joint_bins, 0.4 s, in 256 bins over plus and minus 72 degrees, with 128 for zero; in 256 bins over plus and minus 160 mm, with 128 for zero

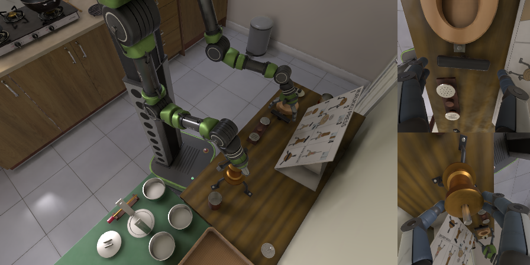R joints 15 -5 118 1 -77 -159, 472 -286 1062, 2 25 -97, -86 50 11, 65, tips 0 -41 145, 12 41 146, -12 41 146. L joints -2 10 79 15 -51 157, 593 177 933, 0 0 -100, 94 -35 0, 126, tips 0 74 145, 12 -73 147, -12 -73 147. Torso joints 823. Base. Camera 516 -705 1901, -25 50 -83, 91 41 -3

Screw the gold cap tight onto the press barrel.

111 129 127 81 98 213 96 128 139 126 128 118 127 128 118 127 128 128 128 128 128 128 255 128 128 128 128 128 128 128 128 128 128 128 128 128
